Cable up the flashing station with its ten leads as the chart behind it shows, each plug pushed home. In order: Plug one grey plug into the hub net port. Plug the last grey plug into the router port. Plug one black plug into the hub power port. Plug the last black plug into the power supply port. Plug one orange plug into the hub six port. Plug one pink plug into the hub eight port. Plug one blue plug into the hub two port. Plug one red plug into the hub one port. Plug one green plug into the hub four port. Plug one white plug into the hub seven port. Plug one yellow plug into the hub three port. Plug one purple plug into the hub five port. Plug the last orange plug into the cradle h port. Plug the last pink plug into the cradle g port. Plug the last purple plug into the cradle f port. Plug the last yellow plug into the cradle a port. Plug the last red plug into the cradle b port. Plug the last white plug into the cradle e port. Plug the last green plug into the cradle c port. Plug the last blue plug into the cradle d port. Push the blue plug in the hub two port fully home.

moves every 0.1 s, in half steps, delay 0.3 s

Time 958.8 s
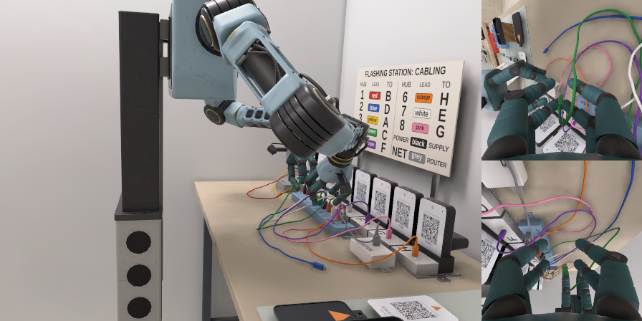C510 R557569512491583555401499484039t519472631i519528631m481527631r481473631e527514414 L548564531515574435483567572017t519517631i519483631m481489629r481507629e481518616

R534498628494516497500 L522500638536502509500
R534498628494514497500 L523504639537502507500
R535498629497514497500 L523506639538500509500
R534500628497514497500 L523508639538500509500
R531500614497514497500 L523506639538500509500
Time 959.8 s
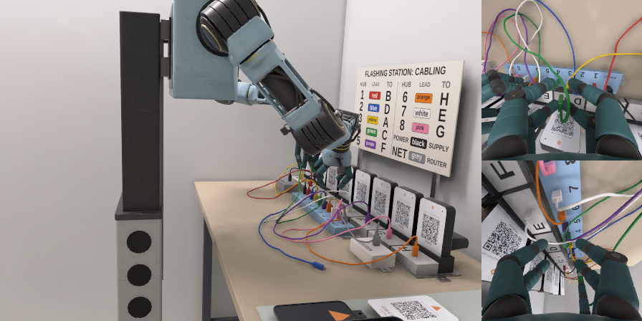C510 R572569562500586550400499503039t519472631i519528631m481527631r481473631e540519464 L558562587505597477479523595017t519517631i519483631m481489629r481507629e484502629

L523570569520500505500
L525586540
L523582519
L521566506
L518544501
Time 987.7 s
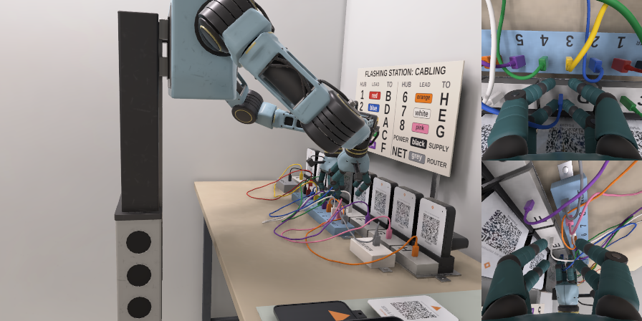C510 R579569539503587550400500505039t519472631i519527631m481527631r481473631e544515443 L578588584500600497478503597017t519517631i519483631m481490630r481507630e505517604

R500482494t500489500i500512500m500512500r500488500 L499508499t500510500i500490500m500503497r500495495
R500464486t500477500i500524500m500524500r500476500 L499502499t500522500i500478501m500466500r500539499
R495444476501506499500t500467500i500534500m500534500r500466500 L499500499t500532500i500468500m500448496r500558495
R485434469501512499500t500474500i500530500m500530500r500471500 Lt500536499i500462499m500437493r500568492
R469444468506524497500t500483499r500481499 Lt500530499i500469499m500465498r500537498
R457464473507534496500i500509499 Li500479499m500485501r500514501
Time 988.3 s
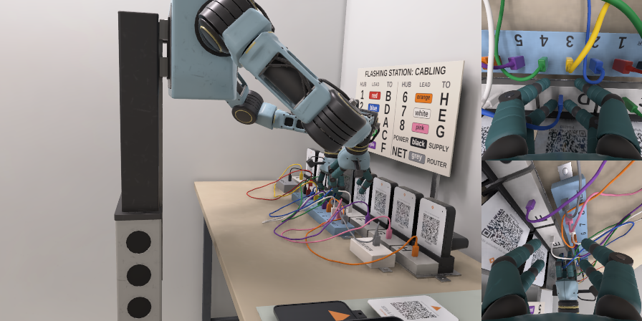C510 R579566538503587549400500506068t519457632i519541632m481541632r481459632e544514442 L578589584499600497478503597043t519531632i519471632m481477631r481520631e505517603

R450484478507540496500 Lm500500503r500499504
R448494482507544496500
R447498483508546494500
R447498483508548494500e450536480 L500498500
R446498482510548493500 L499494499r500499500
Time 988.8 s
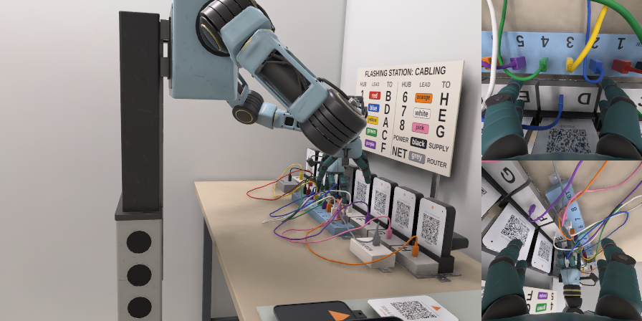C510 R573558532515585551403502525112t519434631i519566631m481566631r481435631e541514433 L577588584499600497478503597112t519566631i519435631m481432630r481568630e505517604

R446498482508548494500 L499486499
R447498483507548493500 L497472500
R446498485507548493500 L496454499
R446498485508548491500 L491434497
R447498483508548491500 L487416496
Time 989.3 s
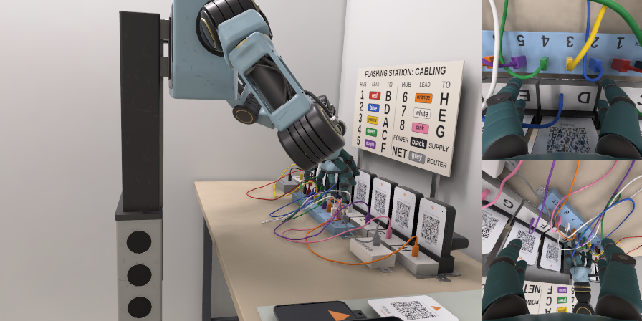C510 R563558529535581547417504555112t519434631i519566631m481566631r481434631e531521428 L578587584499600497478503597112t519566631i519434631m481433631r481566631e505517604

R447498483510548493500 L479400496
R447498483508548494500 L470392500501500499500
R447498483508548494500 L452404513501502490500
R446498485507548493500 L434424529502506483500
R447498486507548493500 L412452550502510472500
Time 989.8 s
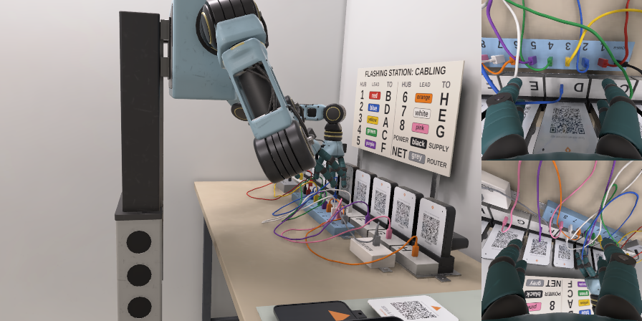C510 R554557525553577536440504580112t519434631i519566631m481566631r481434631e520528430 L576572584500600497478503597112t519566631i519434631m481433631r481566631e503515608

R449498485507546493500 L397472563504512463500
R457498487505538494500 L388486570506514459500
R466498490504530496500 L386490572506516456500
R479500494503518497500 L388490573506516456500
L391490570507516454500
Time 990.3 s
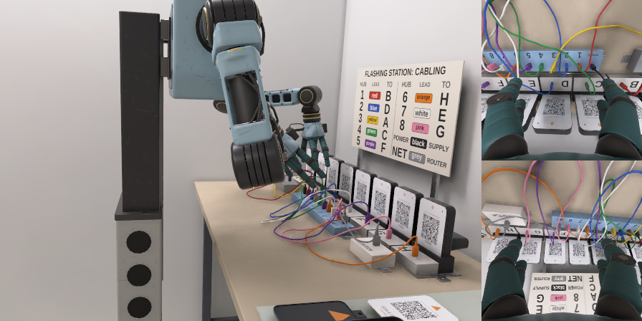C510 R544557522566572521469501595112t519434631i519566631m481566631r481434631e509534436 L562560592517599499482504598112t519566631i519434631m481433631r481566631e486510622

L393488567507518454500e457218528
L392488560504520457500e474264495
R501500496 L392488557502520460500
L393490559500516465500
L403494551500514470500
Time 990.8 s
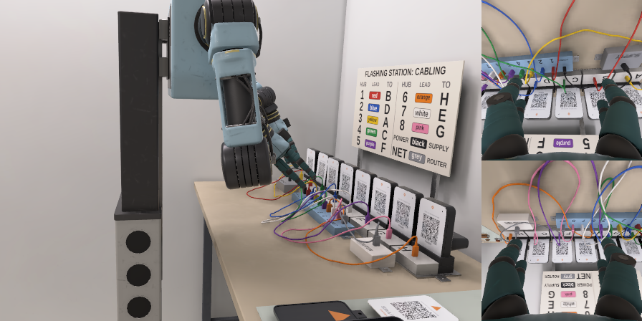C510 R540557521569571515479500598112t519434631i519566631m481566631r481434631e504535439 L542558608549587502493501600112t519566631i519434631m481433631r481566631e460472638

L421498541501510476500e390508463
L444502524501508482500e407520468
L468504511
hold
hold
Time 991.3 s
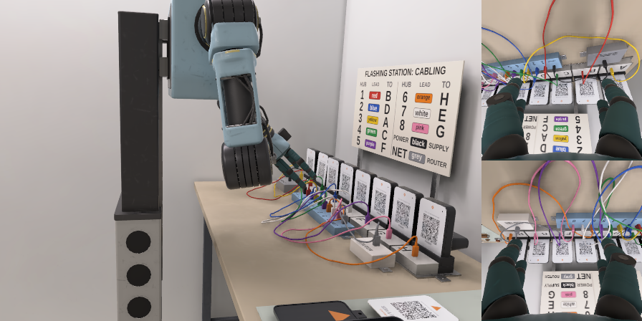C510 R540557521569571515479500598112t519434631i519566631m481566631r481434631e504535439 L524555620567574497504500600112t519566631i519434631m481433631r481566631e445453632

hold
hold
R499498499 L512498487500498506500t500494500i500506500m500507500r500493500
L526500469499496513500t500487500i500512500m500513500r500487500
L546506448499492524500t500488500i500512500m500513500r500488500
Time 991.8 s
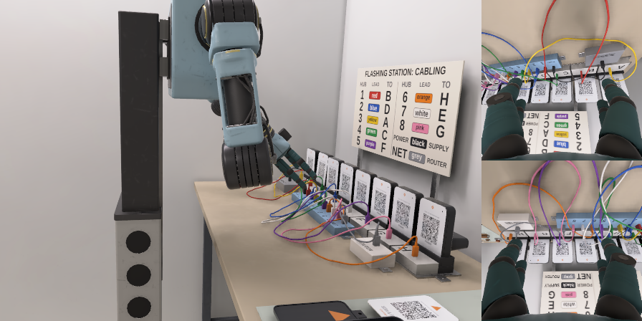C510 R541557521569571515479500598112t519434631i519566631m481566631r481434631e504535438 L521556621569572496505500600112t519566631i519434631m481433631r481566631e437455629

L561512429498490531500t500488500i500511500m500512500r500488500
L574516413498486540500t500488500i500511500m500512500r500488500e605542538
L577518400496486545500t500488500i500511500m500512500r500488500e570614530
L580516394495484550500t500488500i500511500m500512500r500488500
L577514391492486553500t500488500i500511500m500512500r500488500
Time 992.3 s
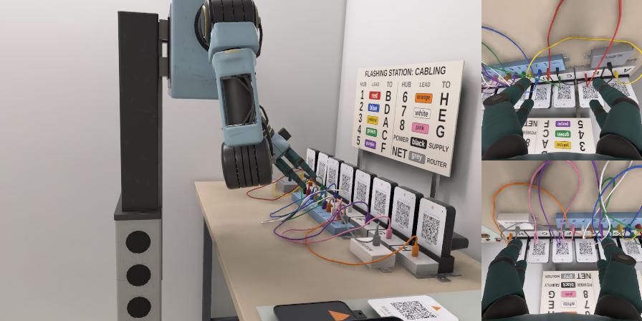C510 R541557521569571515479500598112t519434631i519566631m481566631r481434631e504535439 L529557614561579499501501600087t519551631i519448631m481448631r481552631e451452634

L577512389492486553500t500488500i500511500m500512500r500488500e565782440
L580512386492488553500t500488500i500511500m500512500r500488500
L588512385495488550500t500488500i500511500m500512500r500488500
L591512388496488548500t500488500i500512500m500512500r500488500
L580516405498490540500t500488500i500513500m500512500r500488500
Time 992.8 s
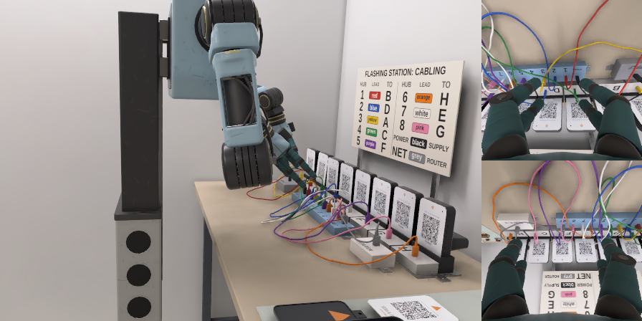C510 R540556521569571515479500598112t519434631i519566631m481566631r481434631e504535439 L545561594531595502488502599052t519532631i519463632m481465631r481534631e462490635

L564520429500492530500t500494500i500513500m500513500r500487500
L545524457501496517500t500494500m500505500r500494500
L529526481i500507500m500506500r500494500
L515522495t500496499i500505498m500504498r500496498
L508516500t500492497i500512496m500512496r500488496
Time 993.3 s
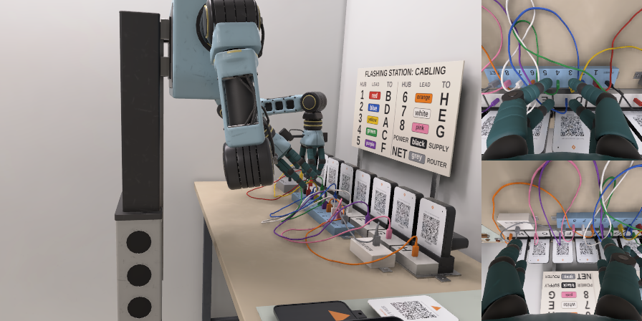C510 R541557521569571515479500598112t519434631i519566631m481566631r481434631e504535439 L560565575502600500480500598020t519517631i519480632m481483631r481517631e491517615

Lt500500499i500502500m500501500r500499500
Lt500502501
hold
hold
L497506500
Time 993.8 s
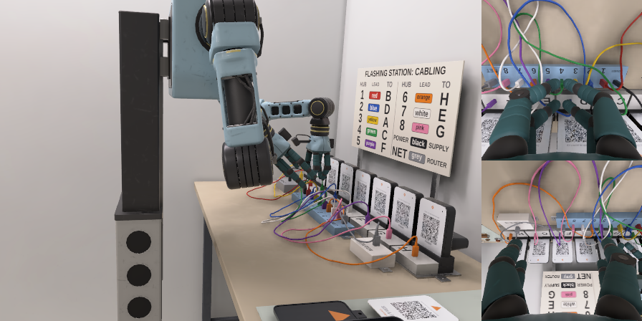C510 R541557521569571515479500598112t519434631i519566631m481566631r481434631e504535439 L563569574500600500480500598005t519511630i519490630m481490630r481510630e496518610

L497514500i500499500
L497526500
L497536500
L497542500
L497546500
L497542500
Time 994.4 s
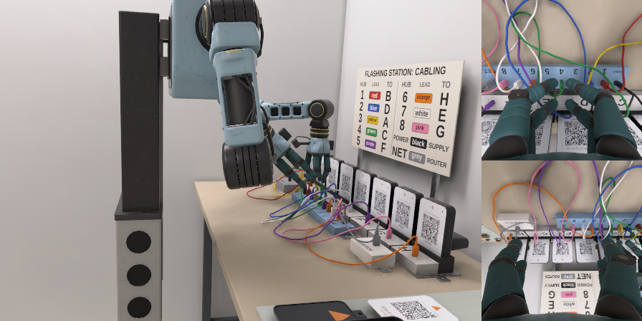C510 R541557521569571515479500598112t519434631i519566631m481566631r481434631e504535439 L563571574500600500480500598011t519514631i519487631m481487631r481513631e495518610

L497540500
L497532500
L499526499
L499518499
L499512499
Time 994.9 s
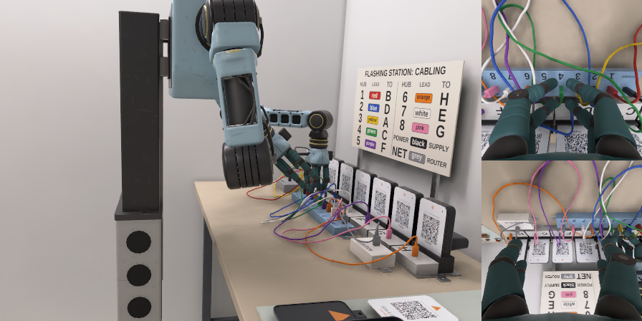C510 R541557521569571515479500598112t519434631i519566631m481566631r481434631e504535439 L563580575500600500480500598011t519514631i519486631m481487631r481513631e495520608

Lr500501500
hold
hold
Lt500494500i500505500m500505500r500496500
hold
